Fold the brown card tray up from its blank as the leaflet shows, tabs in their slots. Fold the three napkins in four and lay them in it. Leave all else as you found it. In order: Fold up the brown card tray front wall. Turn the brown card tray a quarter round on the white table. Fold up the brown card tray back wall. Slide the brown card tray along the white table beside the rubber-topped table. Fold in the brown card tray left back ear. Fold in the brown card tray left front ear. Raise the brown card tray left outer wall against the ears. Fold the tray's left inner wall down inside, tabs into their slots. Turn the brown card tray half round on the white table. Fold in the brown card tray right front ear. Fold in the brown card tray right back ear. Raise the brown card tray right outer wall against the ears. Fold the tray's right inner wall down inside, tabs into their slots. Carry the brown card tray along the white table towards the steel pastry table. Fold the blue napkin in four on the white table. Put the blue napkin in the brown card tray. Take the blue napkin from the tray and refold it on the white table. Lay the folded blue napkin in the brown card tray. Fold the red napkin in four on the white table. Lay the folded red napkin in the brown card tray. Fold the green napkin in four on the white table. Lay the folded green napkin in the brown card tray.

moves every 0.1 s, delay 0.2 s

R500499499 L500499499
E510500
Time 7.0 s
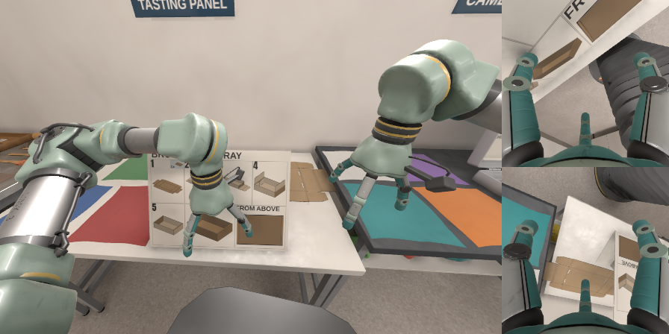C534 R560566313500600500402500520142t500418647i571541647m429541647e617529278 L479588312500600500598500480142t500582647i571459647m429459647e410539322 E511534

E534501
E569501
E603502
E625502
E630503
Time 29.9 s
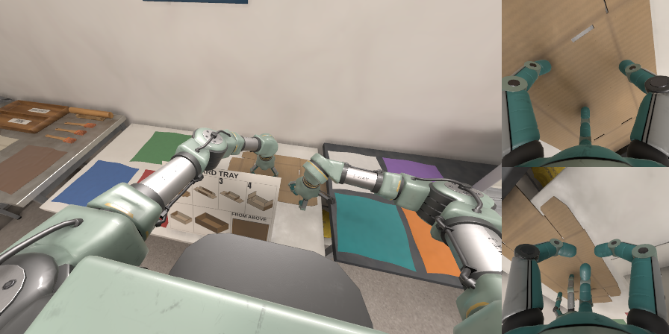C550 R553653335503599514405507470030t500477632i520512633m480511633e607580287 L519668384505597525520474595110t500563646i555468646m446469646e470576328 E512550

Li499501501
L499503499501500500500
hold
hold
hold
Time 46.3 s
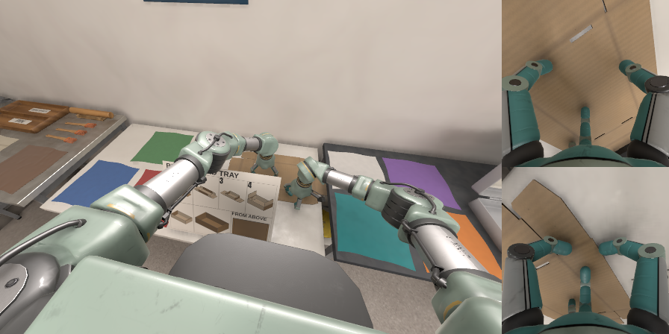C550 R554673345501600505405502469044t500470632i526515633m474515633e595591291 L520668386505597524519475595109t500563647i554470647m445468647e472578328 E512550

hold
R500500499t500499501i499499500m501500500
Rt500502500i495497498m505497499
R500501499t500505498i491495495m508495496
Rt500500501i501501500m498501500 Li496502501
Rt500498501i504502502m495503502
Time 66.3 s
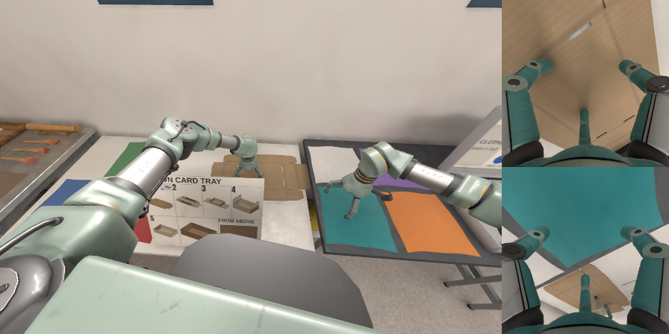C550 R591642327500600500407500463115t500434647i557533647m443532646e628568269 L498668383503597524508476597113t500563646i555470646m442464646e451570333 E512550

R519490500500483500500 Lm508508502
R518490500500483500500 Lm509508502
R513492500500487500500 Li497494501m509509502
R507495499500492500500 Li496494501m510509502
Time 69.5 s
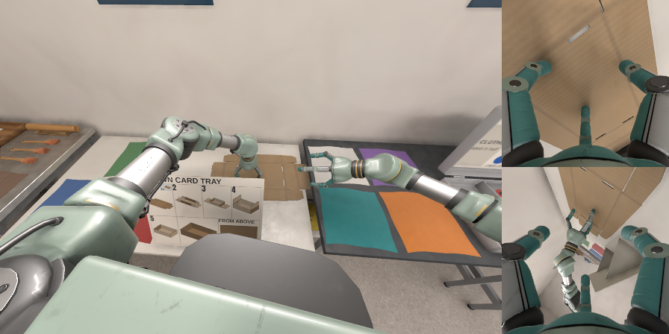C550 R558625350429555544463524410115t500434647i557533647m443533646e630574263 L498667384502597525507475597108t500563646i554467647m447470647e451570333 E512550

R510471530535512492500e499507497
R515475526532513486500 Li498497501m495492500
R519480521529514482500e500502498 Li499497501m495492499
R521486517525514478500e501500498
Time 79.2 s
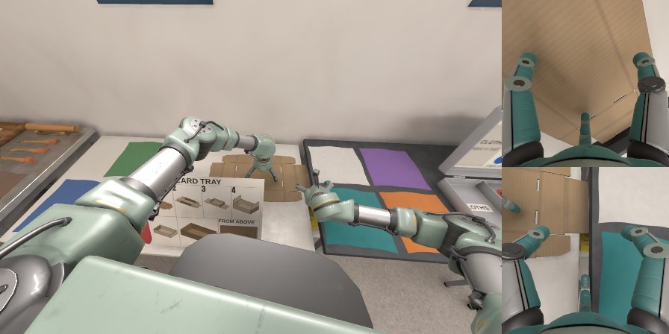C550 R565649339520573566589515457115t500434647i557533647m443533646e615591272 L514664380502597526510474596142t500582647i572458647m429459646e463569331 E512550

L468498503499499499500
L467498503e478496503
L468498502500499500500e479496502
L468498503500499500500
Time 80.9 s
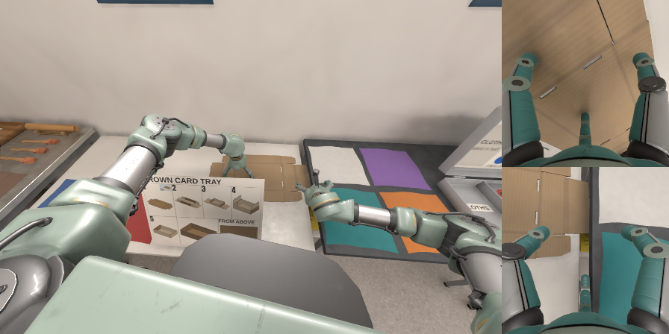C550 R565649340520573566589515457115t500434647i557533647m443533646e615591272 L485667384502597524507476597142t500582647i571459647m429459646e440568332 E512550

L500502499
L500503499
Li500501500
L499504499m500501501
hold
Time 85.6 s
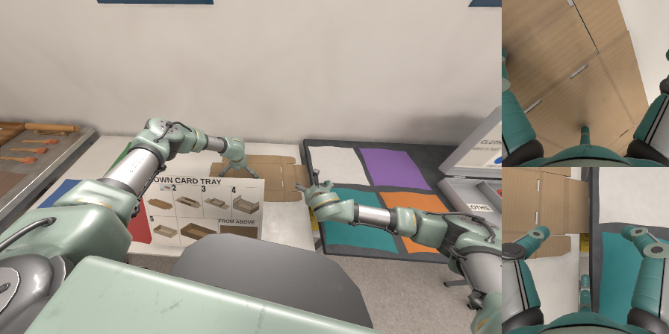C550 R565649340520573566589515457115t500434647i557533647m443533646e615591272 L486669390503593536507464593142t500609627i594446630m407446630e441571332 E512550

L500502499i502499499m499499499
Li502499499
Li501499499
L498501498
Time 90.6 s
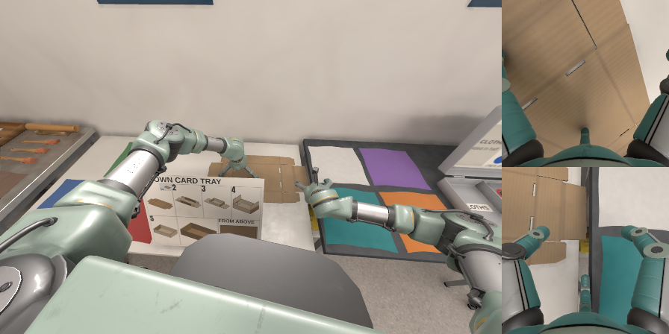C550 R566650343520573566589515457115t500434647i557533647m443533646e615590274 L486670390504594535510465593142t500609627i596445628m405445629e440572332 E512550

R501501521
R500501521
R500501520
R500501520 Lm502501501
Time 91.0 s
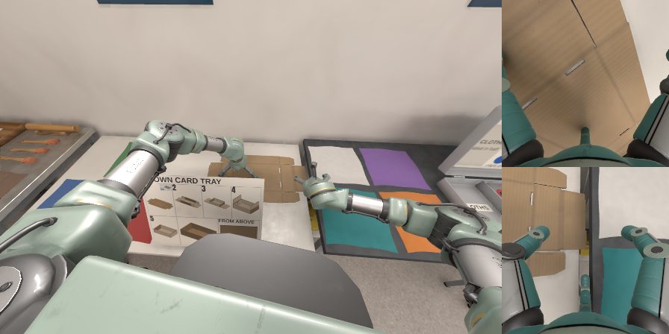C550 R566651350521573565588515456115t500434647i557533647m443533646e612589277 L486670390505594535510465593142t500609627i596444628m405445629e440572332 E512550

R500501520
R501501521 Li499500500
R501501517 Lm501500501
hold
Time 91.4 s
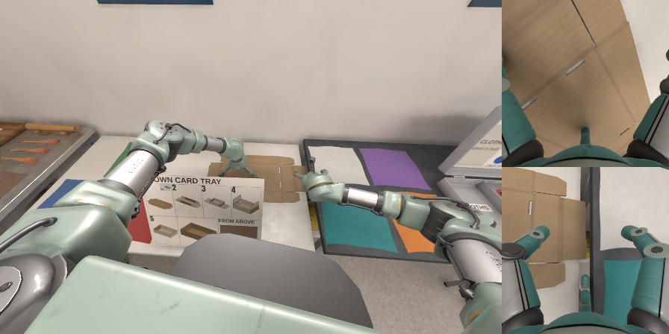C550 R567651357521573565588515456115t500434647i557533647m443533646e610588280 L486670390505594534510465593142t500609627i596445628m405446629e440572332 E512550

hold
hold
R499498500 L497504499i501500499m503500502
hold
Li502500499
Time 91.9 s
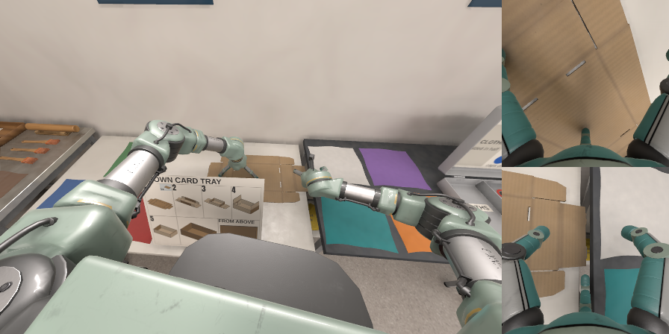C550 R567652361520573565588515456115t500434647i557533647m443533646e608588282 L486670390503594534510465593142t500609627i594445629m404445628e441572332 E512550

Lm503500502
hold
Lm503500502
R498499498
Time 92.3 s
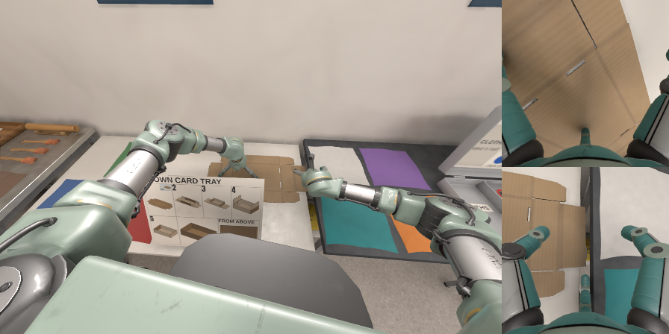C550 R567652361521573565588515456115t500434647i557533647m443533646e608588282 L486670390504594535510465593142t500609627i596445628m404445628e440572332 E512550

Lm503500502
L497505499
Li499500501
Li498500501
Lm503500502
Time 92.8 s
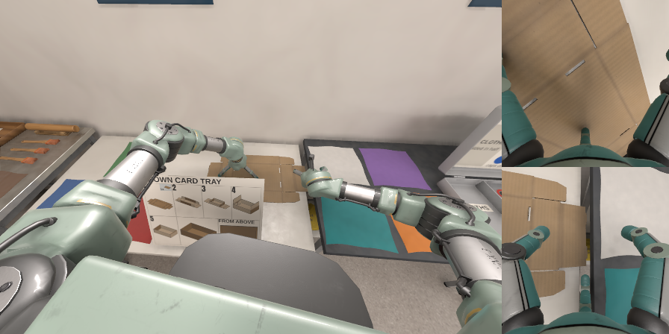C550 R567652360521573566588515456115t500434647i557533647m443533646e608588282 L486670390504594535510465593142t500609627i597445628m404445628e440572332 E512550

hold
R500501500 L497504499i498500501
R500503501
R501505501 L497505499
R500506501
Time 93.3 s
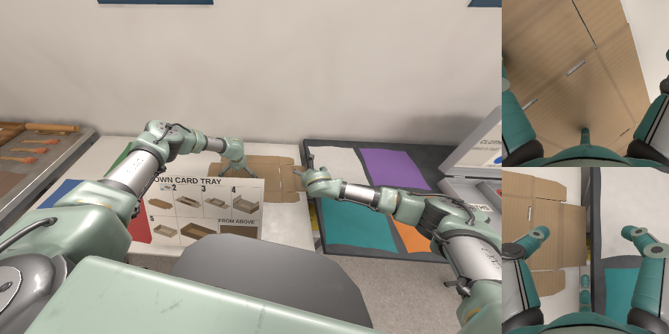C550 R567652360521573566588515456115t500434647i557533647m443533646e608588282 L486670390504594535510465593142t500609627i596445628m404445628e440572332 E512550

R501506500 Lm504500502
R500507500 L497504499
R500506500
R500507501
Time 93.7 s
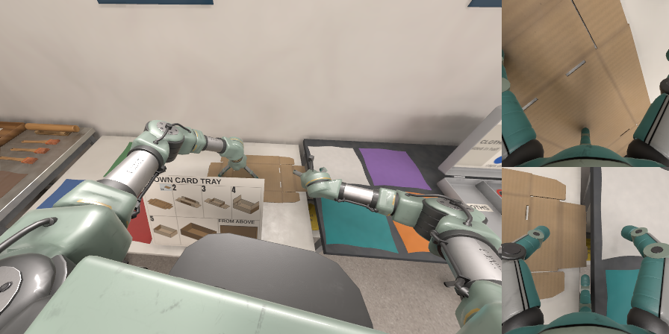C550 R567654361521573565588515456115t500434647i557533647m443533646e608589282 L486670390504594535510465593142t500609627i596445628m404445628e440572332 E512550

R500506501
R501506501500500499500
R500506500 Lm503499501
R500506500
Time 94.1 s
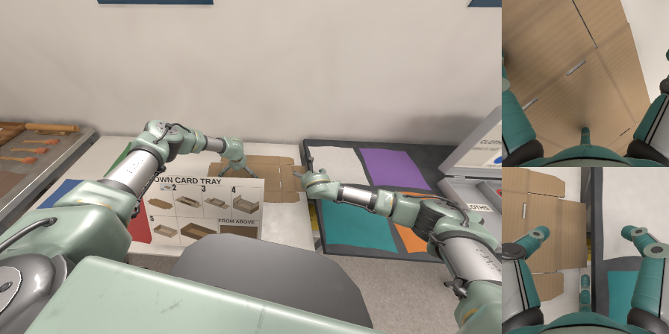C550 R568657361521573565588515456115t500434647i557533647m443533646e607590282 L486670390504594535510465593142t500609627i596445629m405446629e440572332 E512550

R499506500 L497505499
R500505501 Lm502498501
R499505501 Li498499501
R500505500
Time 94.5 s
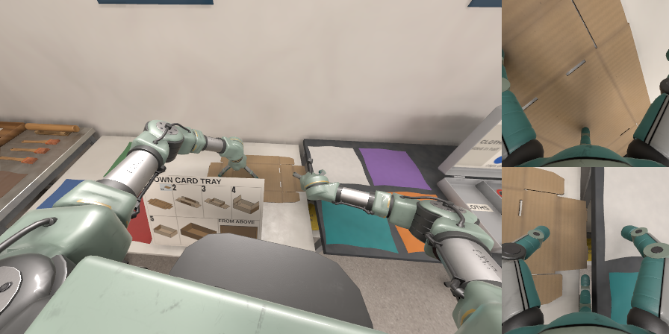C550 R568659361521573565589514456115t500434647i557533647m443533646e606591282 L486670390504594535510465593142t500609627i596445629m405445629e440572332 E512550

R500505500 Li498499500
R500505500
R499505500 Lm505500503
R499505500
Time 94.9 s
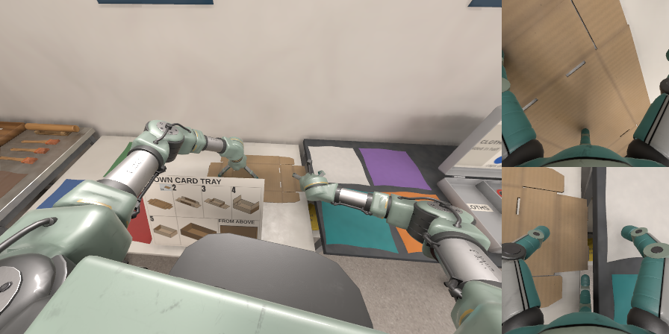C550 R568661362521573565589514456115t500434647i557533647m443533646e606592281 L486670390504594535510465593142t500609627i595445629m403444627e440572332 E512550

R499504500 Li500499499
L498505499
Li500498499
R500499500 Li500498499
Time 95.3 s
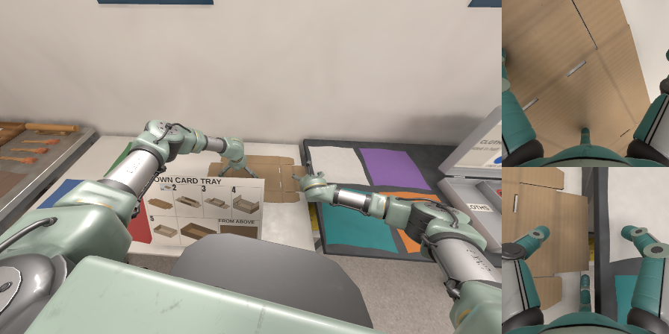C550 R568663362521573565589514456115t500434647i557533647m443533646e605593282 L486670390504594535510465593142t500609627i595445629m404445628e440572332 E512550

hold
Lm504499502
hold
R499499502
R499499504
R499499506500500501500
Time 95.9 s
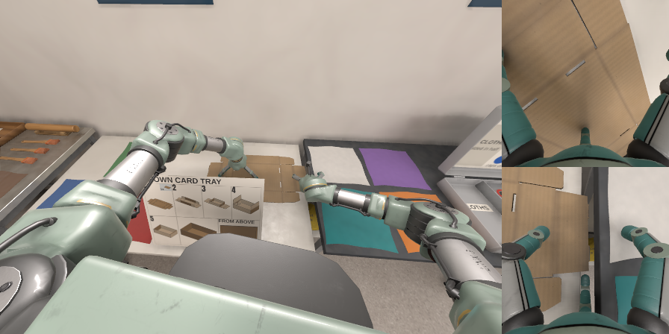C550 R568663362521573565589514456115t500434647i557533647m443533646e605593281 L486670390504594535510465593142t500609627i596445628m405445629e440572332 E512550

R499498507
R500498507
R500498507
R499499506
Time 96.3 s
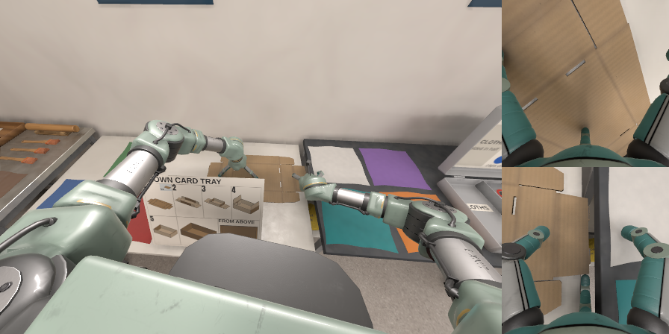C550 R568664364521573565588515456115t500434647i557533647m443533646e604592282 L486670390504594535510465593142t500609627i596445628m405445629e440572332 E512550

R499498505
R499497504
R500497503
R500497503
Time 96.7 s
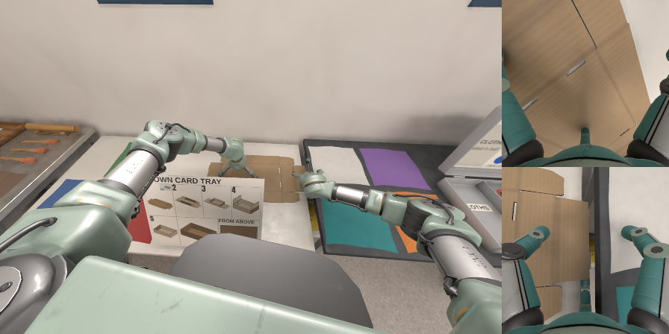C550 R568663366520573565588515456116t500434647i557533647m443533646e603592283 L486670390504594535510465593142t500609627i596445628m405445629e440572332 E512550

R500497503
R499497503m501500501
hold
hold
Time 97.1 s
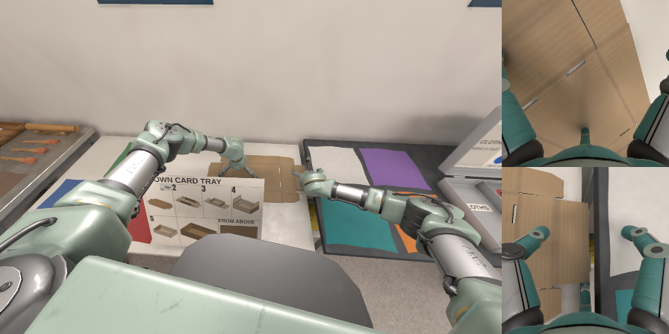C550 R569663367520573565588515456116t500434647i557533647m442533646e603591284 L486670390504594535510465593142t500609627i596445628m405445629e440572332 E512550

Lm503499502
Rm502499500
Rm502498500
R499498498502499500500m503498500
R499496497505499500500
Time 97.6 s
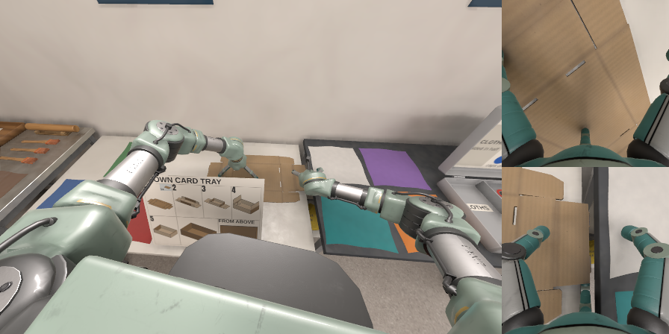C550 R569663368520573565588515456117t500434647i557533647m442534647e603591284 L486670390504594535510465593142t500609627i596444628m404444628e440572332 E512550

R499495495508498500500 Lm505500503
R499494494510498501500
R499495494511498501500
R499495494511498501500 Li499500500
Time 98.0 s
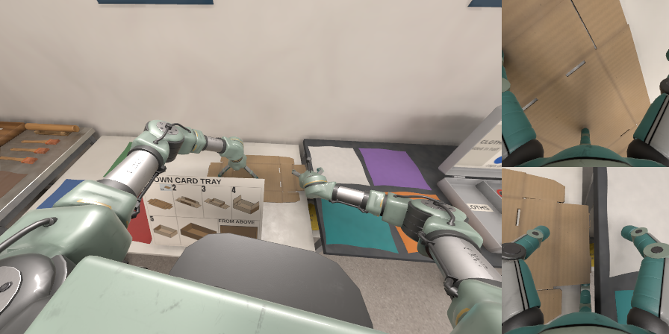C550 R568661367520569570589517458115t500434647i557533647m443533647e604592283 L486670390504594535510465593142t500609627i595444628m404445628e440572332 E512550

R499495495511498500500
R499494494510498500500m500500501
R499495495509498500500m499500500
Li500499500
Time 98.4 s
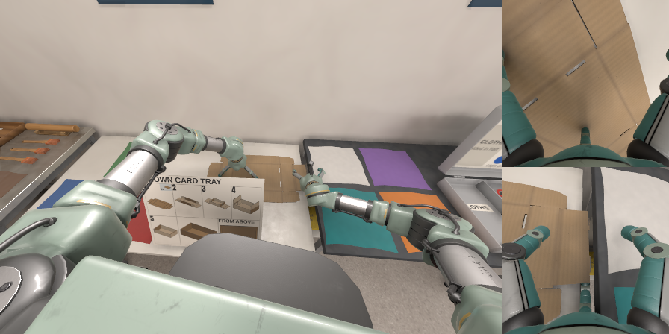C550 R568660366517560578590523462115t500434647i557533647m444532647e606595278 L486670390504594535510465593142t500609627i595445629m405445629e440572332 E512550

hold
hold
Rm500501500 Li498499501m503499502
hold
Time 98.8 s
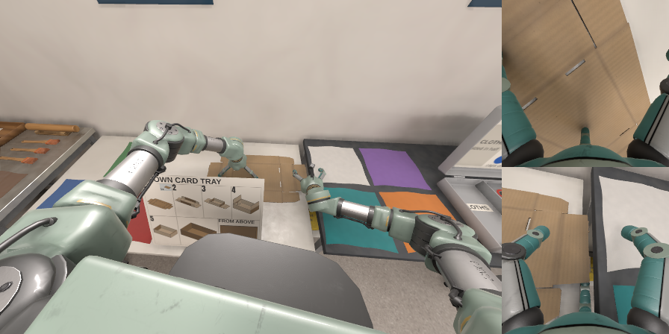C550 R568659365516555582590525465116t500434647i557533647m443533647e607597276 L486670390505594535510465593142t500609627i597445627m405445629e440572332 E512550

hold
L497501498
L498497498i498500502
L498493498
R499498500 L498490498
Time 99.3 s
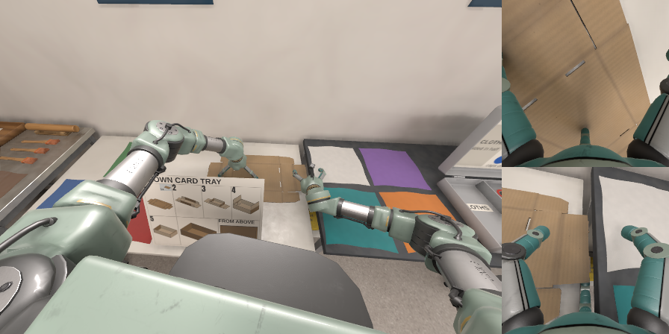C550 R568659365516555582590525465116t500434647i557533647m443533647e607597275 L486670390504594535510465593142t500609627i596444628m404444628e440572332 E512550

R499498499500500501500 L498487498i498501501m503501502
R499497499 L499484498i500501500m500501500
R499495499 L500482498m497501498
R499492499 L500481498i502500499
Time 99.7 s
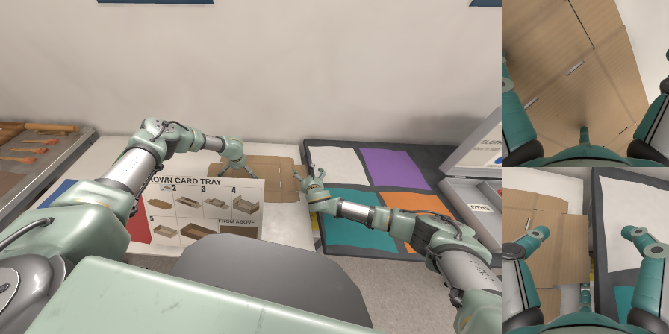C550 R568659365516555582590525465116t500434647i557533647m443534647e608597275 L486667389504593536510464593142t500609627i594444630m408444631e439570332 E512550

R499489499m500499500 L500482498i501500499
R499488499 L500482498
R499488499 L500482498
R499488499 L500483498
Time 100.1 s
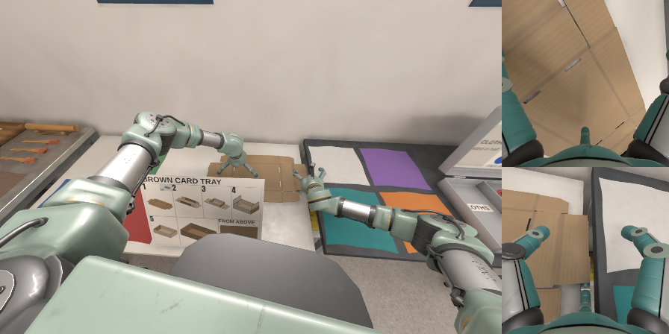C550 R568657365516555582590526465116t500434647i557533647m443533647e608596275 L486662389504593536510464593142t500609627i595445629m405445629e437566333 E512550

R499488499m501500500 L499487499
R499488499
R499488499 L500497498
R499487499
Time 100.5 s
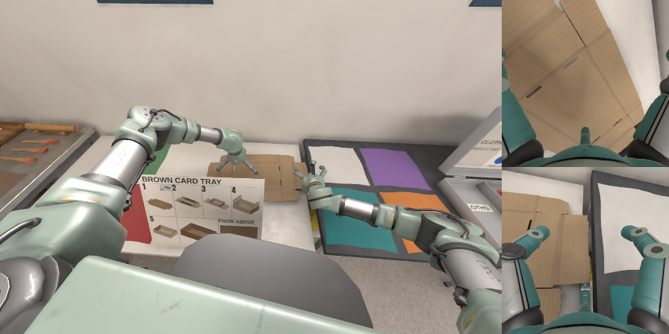C550 R568654365515555582590526465116t500434647i557533647m442533647e609595275 L486657389504593536511463592142t500609627i595445629m405445629e435562333 E512550

R498487499
R498486499
R498486499
R498486499
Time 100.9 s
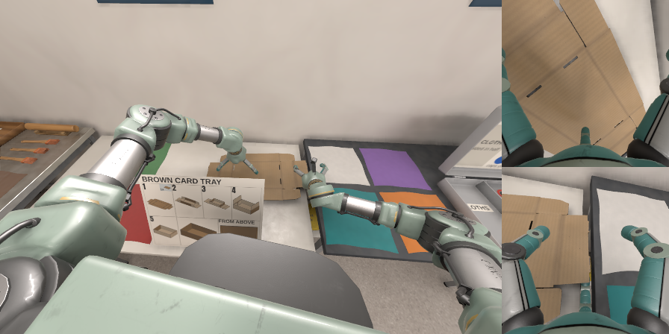C550 R567650365515555582590526465116t500434647i557533647m443533647e610593276 L486656389504593536510464593142t500609627i595445629m405445629e435562333 E512550

R499487499
R499487499
hold
hold
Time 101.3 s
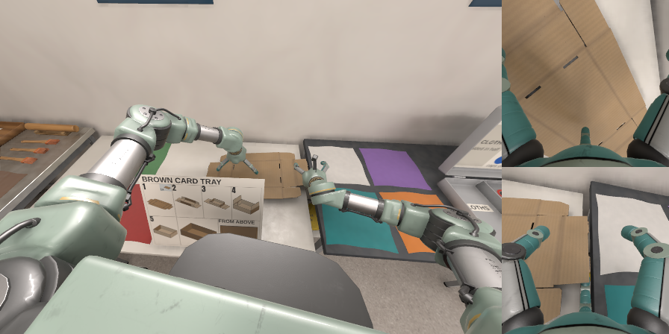C550 R567646365516555582590526465116t500434647i557533647m443533647e611591276 L486656389504593536511464593142t500609627i595445629m405445629e435562333 E512550

hold
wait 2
R502498499
R504498499
R506498498
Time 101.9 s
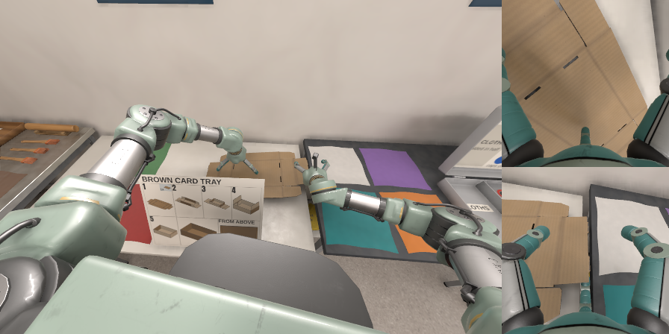C550 R567644365516555582590526465116t500434647i557533647m443533647e612591276 L486656389504593536511464593142t500609627i595445629m405445629e435562333 E512550

R507498498
R507498498500501499500
R507498498
R507498498
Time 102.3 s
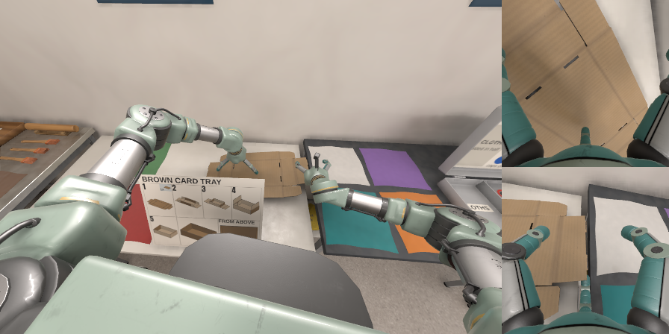C550 R568644365516555582590526465116t500434647i557533647m443533647e613590276 L486657389504593536511464593142t500609627i595445629m405445629e435562333 E512550

R507498498
R507498498
R506498498
hold
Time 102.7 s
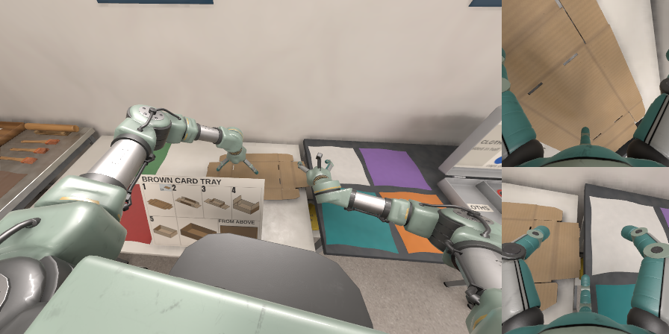C550 R571644364517555582590525464116t500434647i557533647m443533647e614589275 L486656389504593536511464593142t500609627i595445629m405445629e435562333 E512550

R502499499
hold
R500499499
hold
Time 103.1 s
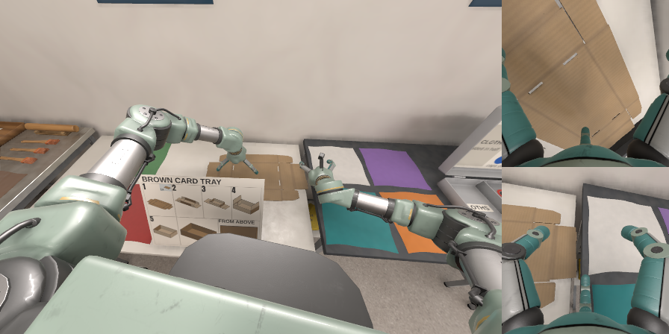C550 R573644364517555582590525464116t500434647i557533647m443533647e615589274 L486656389504593536511464593142t500609627i595445629m405445629e435562333 E512550

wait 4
R500498498
hold
hold
hold
R497498496 L494500499500500498500
R494498493 L489501499500499496500
R491497491 L484503499499499494500
R490497490500499500500 L483503499499499494500
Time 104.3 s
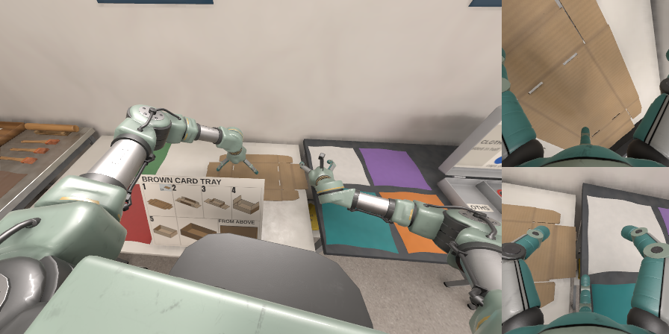C550 R573644364517555582590525464116t500434647i557533647m443533647e615589274 L486656389504593536510464593142t500609627i595445629m405445629e435562333 E512550

R490496490 L484503499499499494500
R491498491 L484503499500499494500
R494502494498500500500 L484503499500499494500
R496506498495501500500 L484503498500499494500
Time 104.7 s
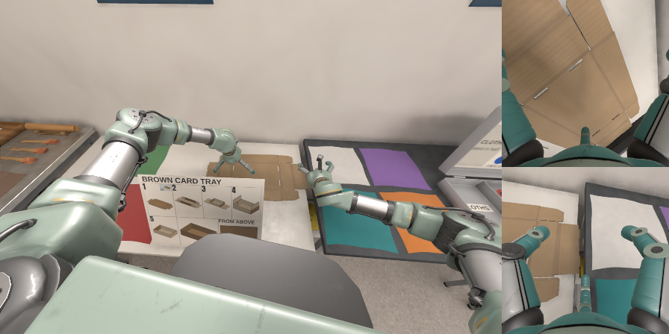C550 R570643361516555582590525465116t500434647i557533647m443533647e615590273 L481658389510593535507464593142t500609627i595445629m405445629e428564332 E512550

R498510502493502500500 L484504498499499494500e486504495
R498511503492502500500 L484504498499499494500
R498512504491502499500 L484504499499499494500
R498511503491501499500 L485503499499499494500
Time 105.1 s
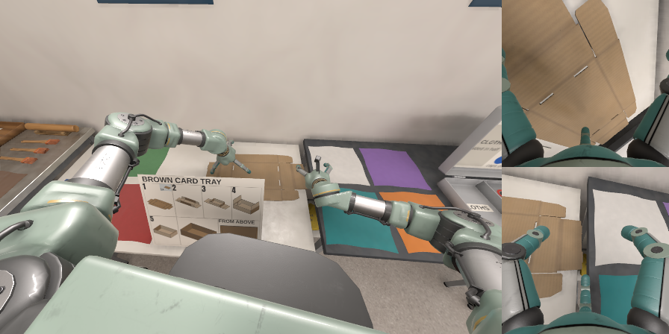C550 R568645360517559579590524463116t500434647i557533647m443533647e614590275 L476659389516592535503464593142t500609627i595445629m405445629e422565330 E512550

R499511504491501499500 L490503499
R499512503492501499500 L495504499
R500512503492502500500 L499506498
R500511503492502500500 L500506498
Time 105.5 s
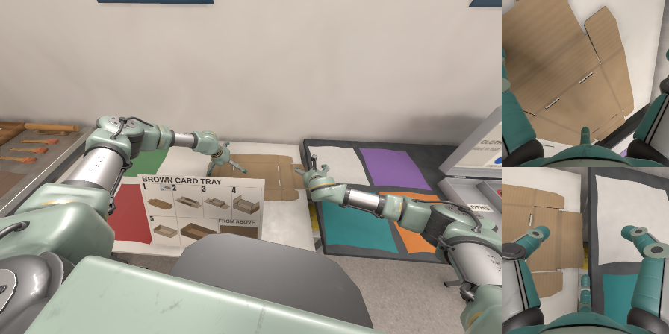C550 R568650362519566573589519460116t500434647i557533647m443533647e611589278 L471661389521592534500465594142t500609627i595445629m405445629e417566328 E512550

R500507502
hold
hold
hold
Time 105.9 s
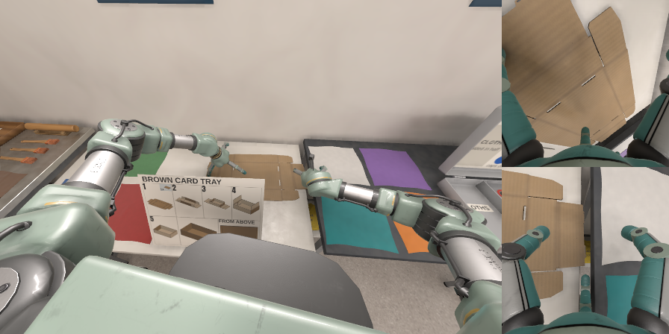C550 R568654363520572566589516456116t500434647i557533647m443533647e608589281 L471663389522592534500465594142t500609627i595445629m405445629e417568328 E512550

hold
hold
R500499499
L501499498
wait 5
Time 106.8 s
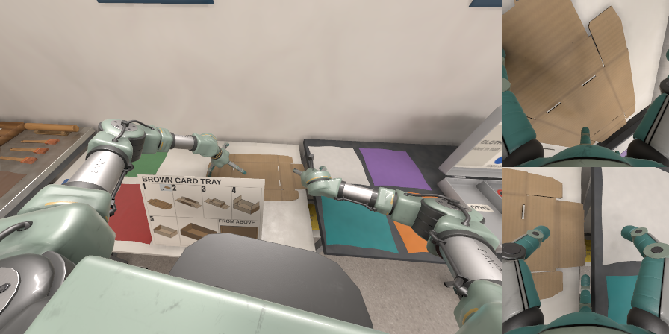C550 R568654363520573566589515456116t500434647i557533647m443533647e608589281 L471664389522592534500465594142t500609627i595445629m405445629e418568328 E512550

L501499499
L501500499
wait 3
L500499499
hold
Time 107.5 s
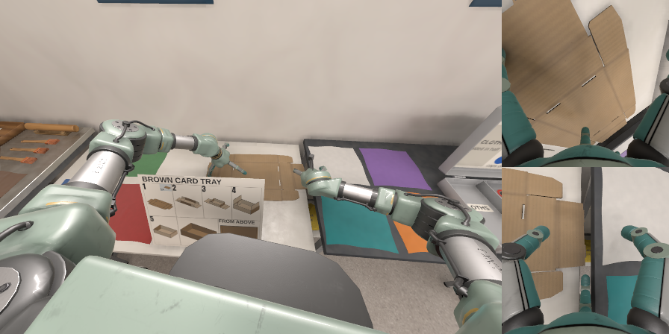C550 R568654363520573566589515456116t500434647i557533647m443533647e608589281 L471664390522592534500465594142t500609627i595445629m405445629e418569328 E512550

hold
L501499498
Li501499499
hold
L500499498i501499499
hold
L500499498
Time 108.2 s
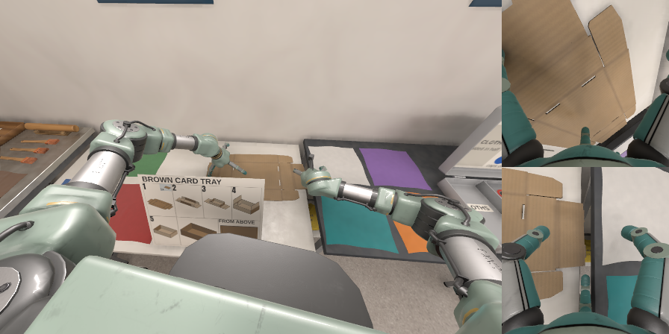C550 R568654363520573566589515456116t500434647i557533647m443533647e608589281 L471664390522592534500465594142t500609627i596445628m405445629e418569328 E512550

L501499499
L502500499
hold
L503499498
L503499498i500501500
L503499498i499501501
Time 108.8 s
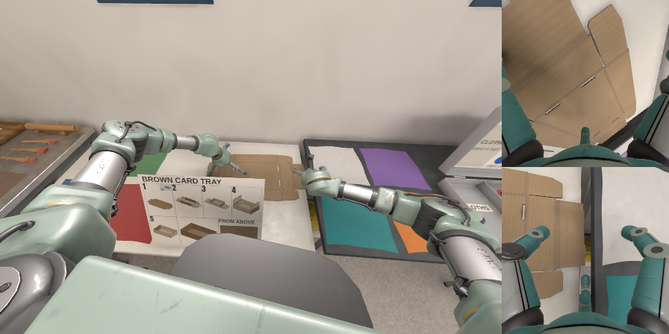C550 R568654363520573566589515456116t500434647i557533647m443533647e608589281 L472665390521592534500466594142t500609627i596444628m405445629e419569328 E512550

hold
hold
hold
hold
L501500499i499499501
